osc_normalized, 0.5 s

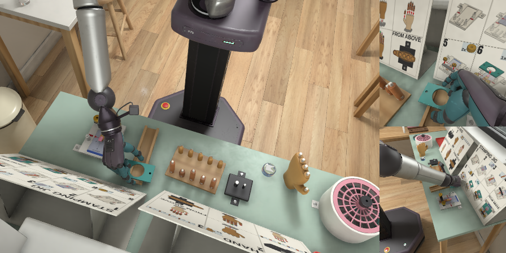R 536 -71 25, -4 54 -84, 100 8 0, 44, tips 15 6 125, 15 87 126, 6 43 74, -10 40 66, -21 39 60. Base. Camera 909 142 942, -53 -10 -84, -29 95 7

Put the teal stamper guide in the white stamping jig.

[0.000, 0.000, 0.000, 0.000, 0.000, 0.000, 0.60, -0.001, 0.048, -0.005, -0.001, -0.067, -0.005, 0.006, 0.000, -0.013, 0.000, 0.000, -0.013, -0.002, 0.000, -0.007, 0.000, 0.000, 0.000]
